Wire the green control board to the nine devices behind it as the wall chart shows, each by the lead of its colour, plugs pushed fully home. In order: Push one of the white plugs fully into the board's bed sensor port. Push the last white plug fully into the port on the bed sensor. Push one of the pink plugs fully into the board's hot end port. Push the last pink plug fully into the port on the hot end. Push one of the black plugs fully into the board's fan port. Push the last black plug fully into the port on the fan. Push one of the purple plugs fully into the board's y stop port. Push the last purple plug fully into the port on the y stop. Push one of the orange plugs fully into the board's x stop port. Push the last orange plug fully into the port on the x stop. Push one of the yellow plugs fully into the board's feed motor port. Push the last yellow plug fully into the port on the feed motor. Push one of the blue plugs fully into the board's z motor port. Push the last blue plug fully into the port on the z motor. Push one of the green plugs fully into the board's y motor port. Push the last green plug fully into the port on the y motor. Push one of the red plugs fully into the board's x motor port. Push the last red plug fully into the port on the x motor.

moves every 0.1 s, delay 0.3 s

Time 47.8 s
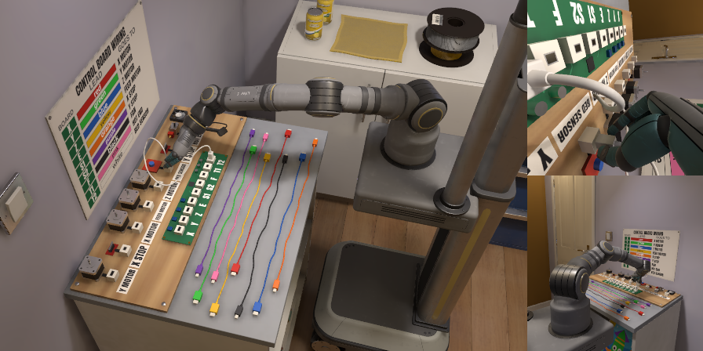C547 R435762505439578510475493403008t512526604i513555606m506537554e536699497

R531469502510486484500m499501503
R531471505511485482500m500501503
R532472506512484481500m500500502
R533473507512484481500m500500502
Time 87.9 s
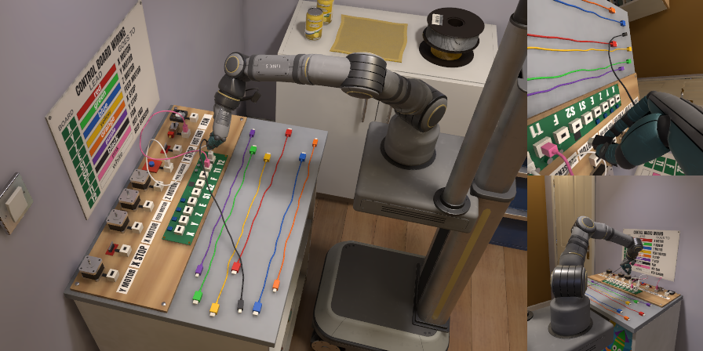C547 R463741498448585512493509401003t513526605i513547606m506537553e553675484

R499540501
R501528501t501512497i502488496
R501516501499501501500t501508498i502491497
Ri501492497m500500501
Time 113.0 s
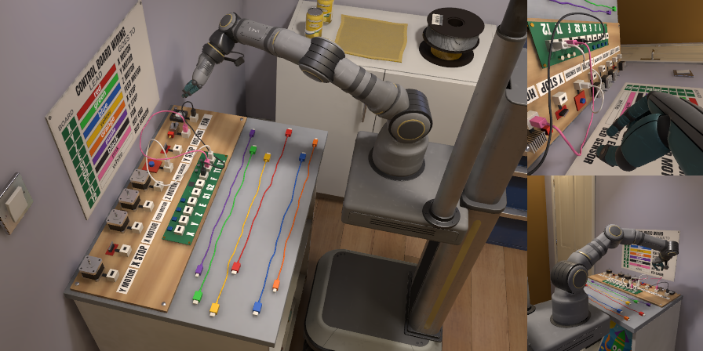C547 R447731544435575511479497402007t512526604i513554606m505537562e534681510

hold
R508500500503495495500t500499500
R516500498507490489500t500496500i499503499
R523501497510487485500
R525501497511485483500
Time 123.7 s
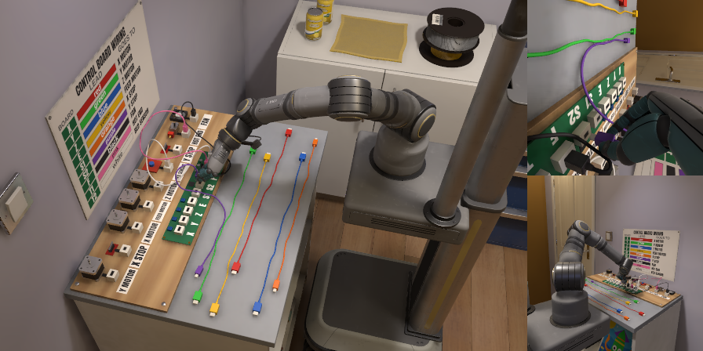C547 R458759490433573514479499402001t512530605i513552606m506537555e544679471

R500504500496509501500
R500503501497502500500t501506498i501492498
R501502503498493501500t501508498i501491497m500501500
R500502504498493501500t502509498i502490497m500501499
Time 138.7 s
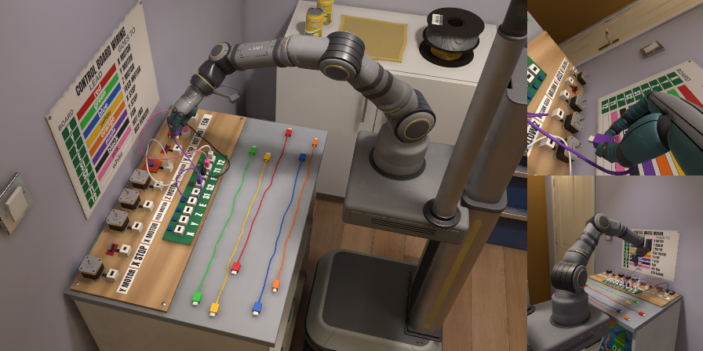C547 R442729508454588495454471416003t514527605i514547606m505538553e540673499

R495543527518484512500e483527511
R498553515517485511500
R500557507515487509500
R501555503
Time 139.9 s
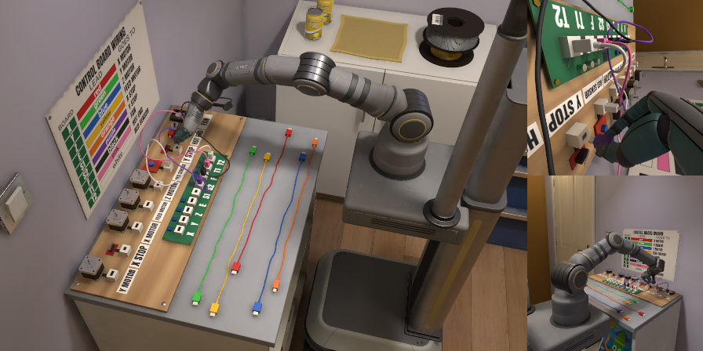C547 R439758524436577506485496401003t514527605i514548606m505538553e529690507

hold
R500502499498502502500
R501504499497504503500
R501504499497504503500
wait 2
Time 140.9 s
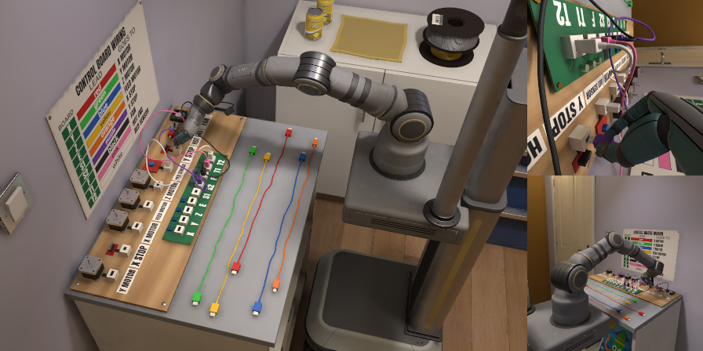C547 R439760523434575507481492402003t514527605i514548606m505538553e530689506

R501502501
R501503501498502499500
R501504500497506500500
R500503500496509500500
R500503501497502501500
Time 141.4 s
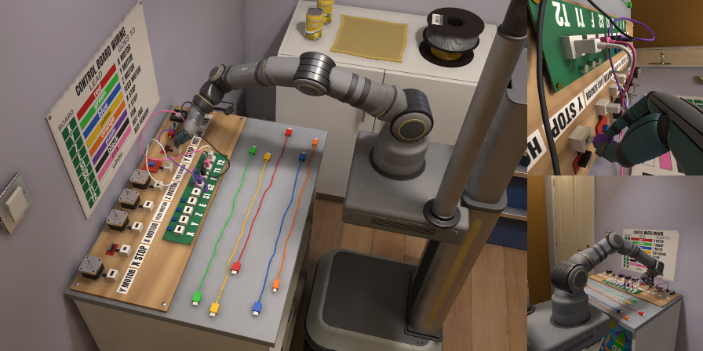C547 R439760523436576506482492402003t514528605i515548606m505538553e529690507

R500502503497494501500
R500503503498493501500
R500503502498499500500
R500503500498502500500
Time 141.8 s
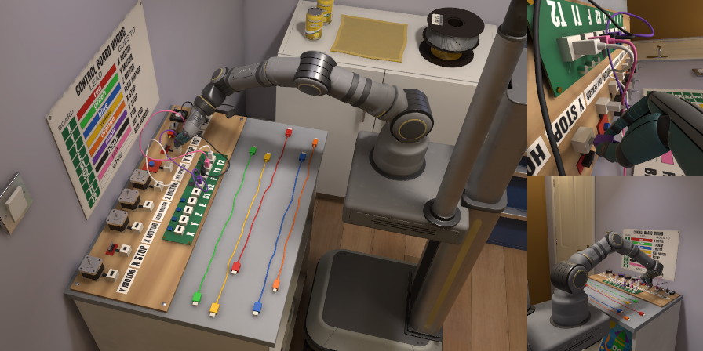C547 R439761523435576506477489403003t514528605i515548606m505538553e529690507

R500502500
hold
hold
hold
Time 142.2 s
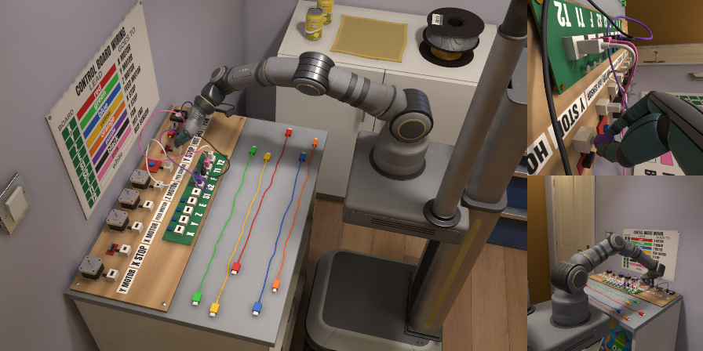C547 R439761523435576503480486403002t513528605i514548606m505538553e529691508

R500503501498504500500t503515495i502483493
R500503501496507500500
R500504502495509500500t503516495
R500505502495507500500
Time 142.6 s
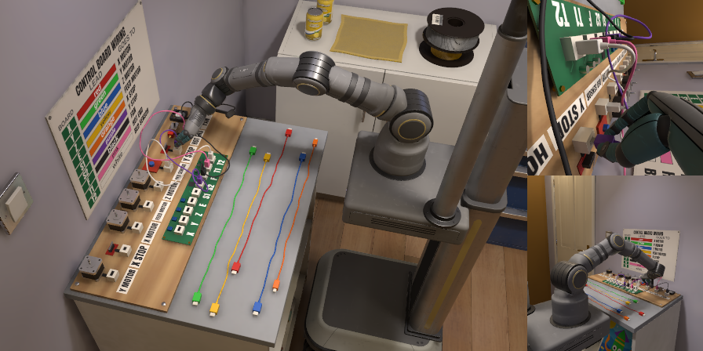C547 R439761523435576503478485403002t513528605i515548606m505538553e529691508

R500505502496503500500
R500506503497498501500
Rt505515495
hold
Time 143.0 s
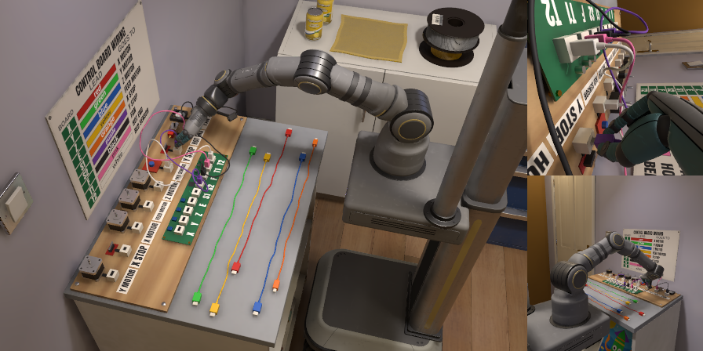C547 R439761523434575504471480406002t513529605i516548606m505538553e530689508

R499505502499499499500
hold
hold
Rt506514495i500482492
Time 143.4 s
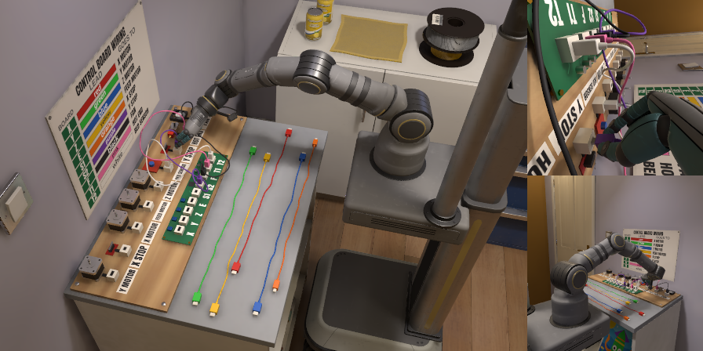C547 R439761524434575501474478406002t513529604i516549606m505538553e529691509

R499505501500501499500t506515495i500481492
R499506502499505499500t506516495i500480492
R499506502498508500500i500480491
R499506502497509500500t506516494
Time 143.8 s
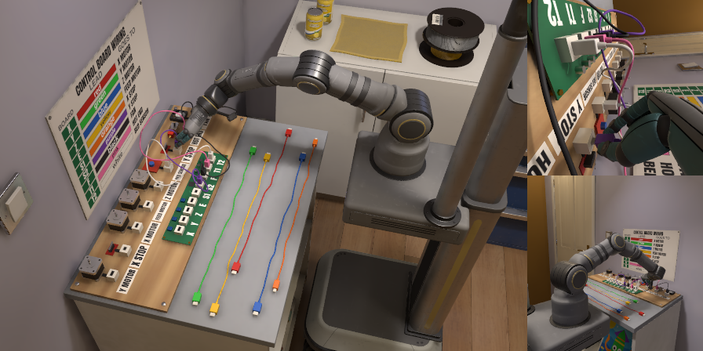C547 R439761524434575501474478406002t514529604i517549606m505538553e529691510

R499506501
R499506501498502500500t506517494i502482492
R499506501499498500500
hold
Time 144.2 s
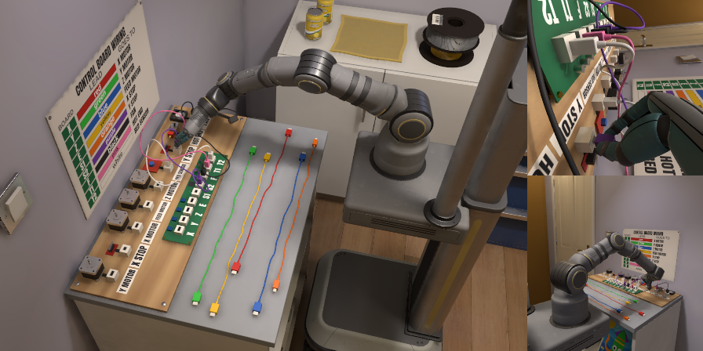C547 R439762524434575504467475409002t514528605i514548606m505538553e530689509

R499506501500497499500
Ri500481492
hold
hold
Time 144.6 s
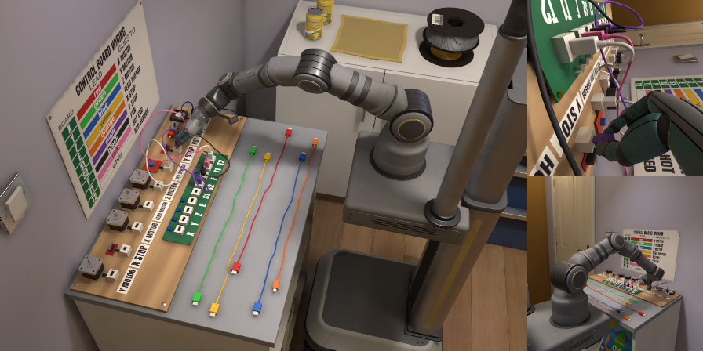C547 R439762524433574502469474408002t515528605i517548606m505538553e530690510

hold
R498507500502496499500t506523491i503476489
R498509499504492499500t506524490i503475488
R498510499504492499500
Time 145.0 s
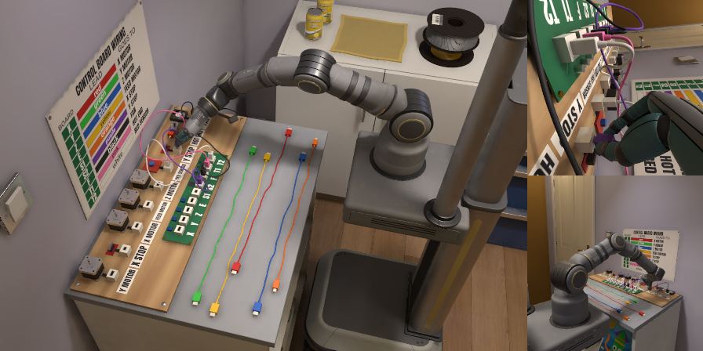C547 R439762524433575501470475408002t515528605i515548606m505538553e530690510

R498511499i505477489
hold
Rt501525489i505476488
hold
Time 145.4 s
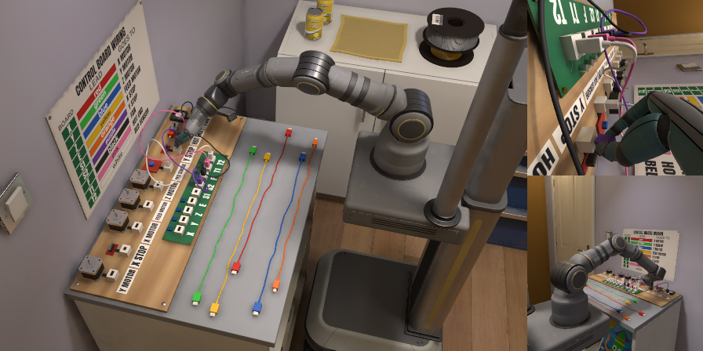C547 R439762524433575499476478405002t515528605i513547606m505538553e529692511

hold
Rt504523491
hold
R498505501501500499500t506520492i505475489
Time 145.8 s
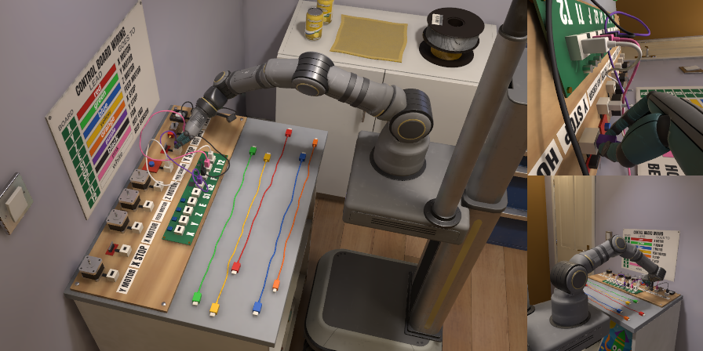C547 R439763524434575499477478405001t511530604i513549606m505538553e529693511

R498502499506498498500t505518493i504478490
R498500498511495498500t504514496i503483494
R499500498510495498500t501505499i501494498
R499501498t499500500i499500500
R499501499503498499500t499500500i500502500
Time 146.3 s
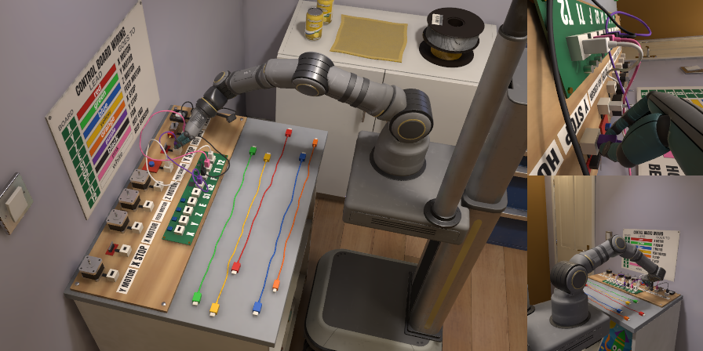C547 R439763523434575501477481404001t511530604i513549606m505538553e529692509

Rt499499499i500502500
Rt500499499i500502499
Rt499497499i499504499
Ri499504500
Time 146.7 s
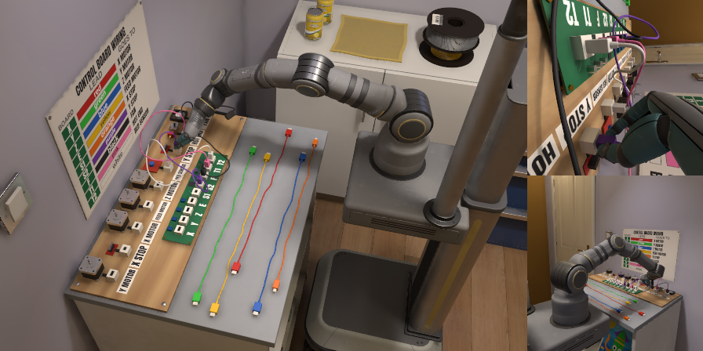C547 R439763523435576504481489403004t511527605i513550606m505538553e529692508

R502498500t499497499
R511486499501499499500t500499500
R521472497502498497500t501498501i500503500m500500502
R527461497505494493500t502499501m500499506
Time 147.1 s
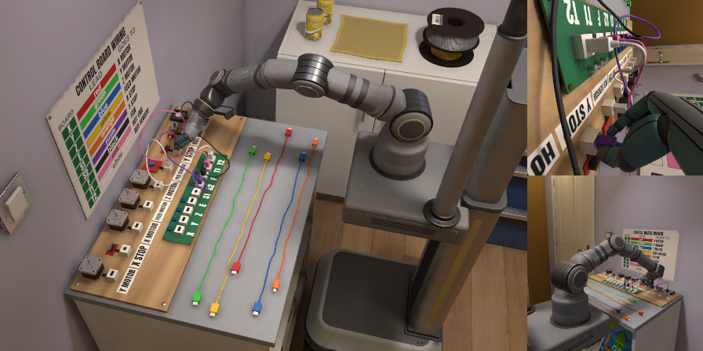C547 R439763523435576504481489402009t511524604i513554606m505538553e529692508

R529457498508489488500i500502499m500499504
R529456500511486485500i500500499m500499506
R529456502513485483500m500500504
R532459503513485482500m500500504
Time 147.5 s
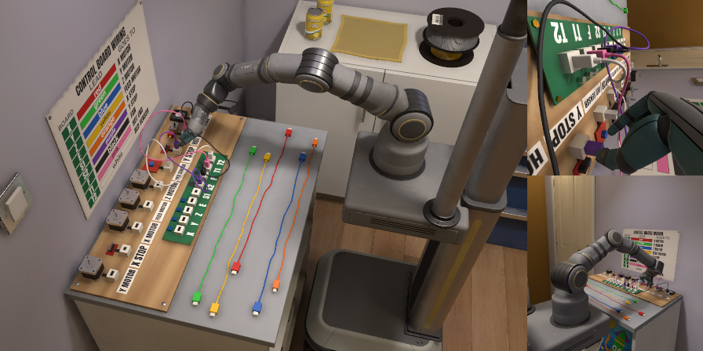C547 R446754522440580504486494401012t512522605i513557606m505537557e533683505

R536463503513484481500
R541470504513484481500m500500502
R545477504513484481500
R548486504513484481500
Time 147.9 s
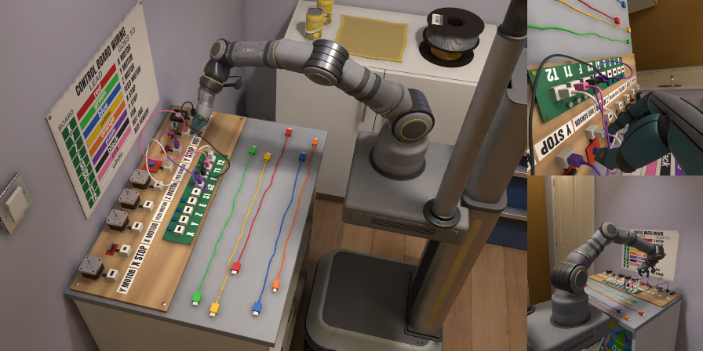C547 R456741522454588506503509400012t512522605i513557605m505536561e536677502

R550492504513484481500
R550496504513484481500
R551498504514484481500
R551499504514484481500
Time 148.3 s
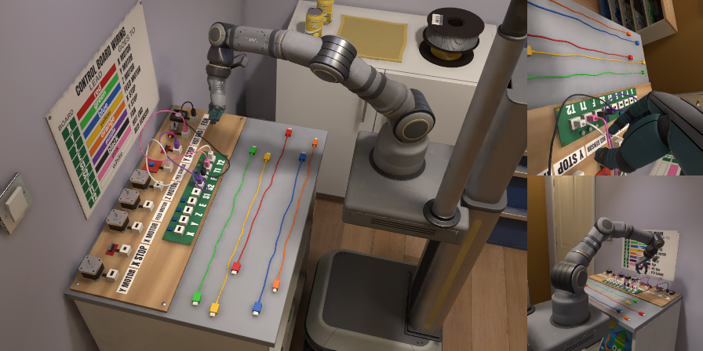C547 R471736523470595513522520405012t512522605i513557605m505536562e540673498

R551499503513484481500
R551499503513484481500e513491479
R551499503513484481500
R551500503513484481500
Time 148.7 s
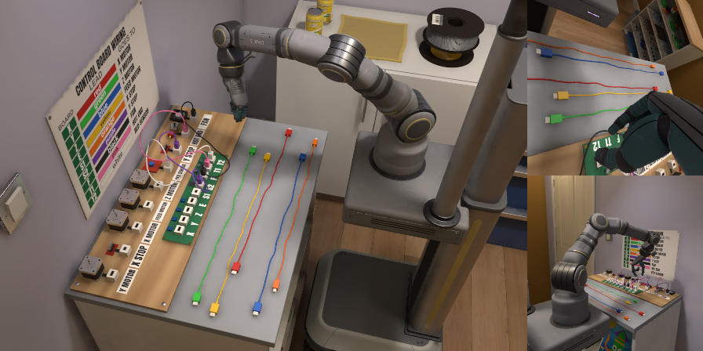C547 R485735524484596521540526412012t512522605i513557605m505536562e544669493

R551500503513484481500
R552501503513484481500e517494474
R551501503514484481500e516499467
R551505503514484481500e514506461
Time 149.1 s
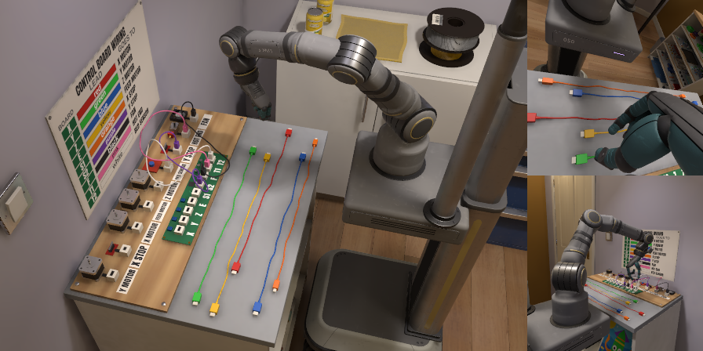C547 R501735525498594533559528424012t512522605i513557605m505536562e549666486

R549510502514484481500e511514455
R545519502513484481500e505524452
R539528502513484481500e500533451
R531537502513484481500e494545451
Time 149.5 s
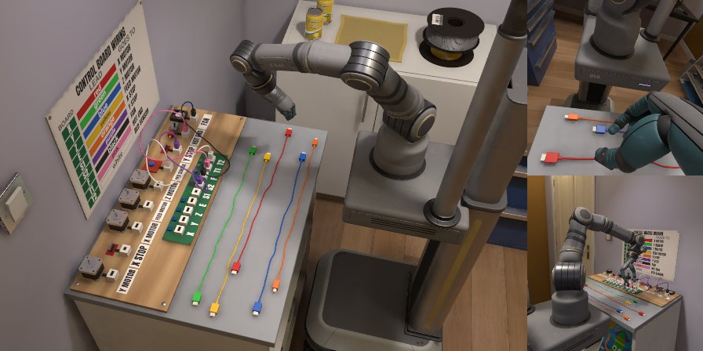C547 R518736526509588546576524440012t512522605i513557605m505536562e554666476

R523544501513484482500e491556453
R518548501513484482500e491566455
R515550501513484483500e495571459
R513546502510488486500e499566467
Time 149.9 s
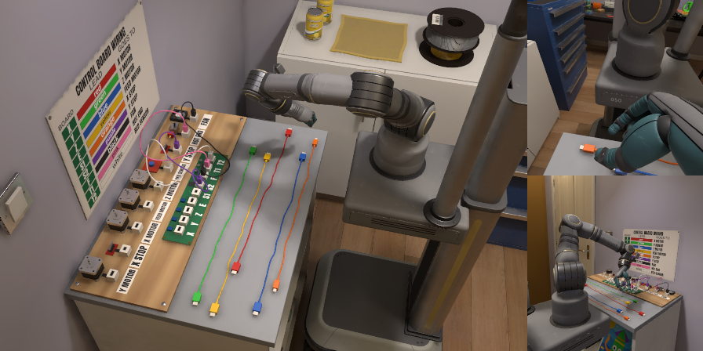C547 R530747526517577562590513459012t512522605i513557605m505536562e552678461

R511540502507491491500e502554477
R507527502e502536487
R504515501501498498500
hold
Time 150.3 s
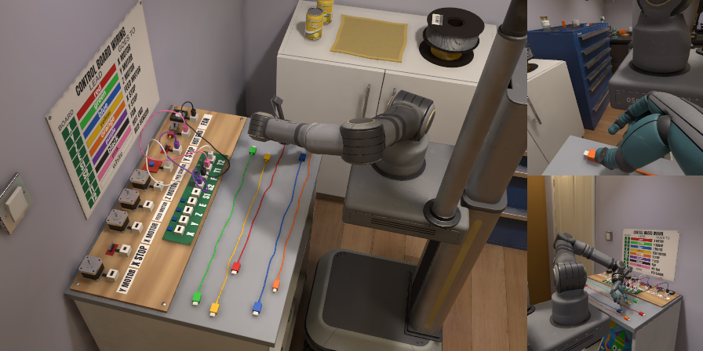C547 R534760527519566572596503472012t512522605i513557605m505536562e551699449

hold
hold
hold
hold
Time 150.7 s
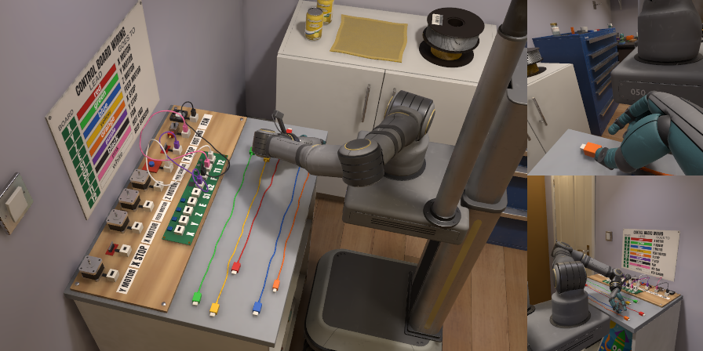C547 R536765527519564574597500475012t512522605i513557605m505536562e551704448

R502505509e497510500
R503510516e494520501
R504517518
R503520515
R502517509500500500500
hold
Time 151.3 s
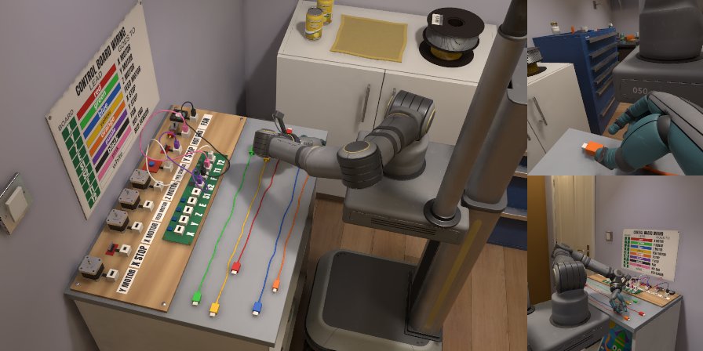C547 R537768530519564574597500475012t512522605i513557605m505536562e550708448

hold
Rt499503500i500498500
Rt499505500i500496500
hold
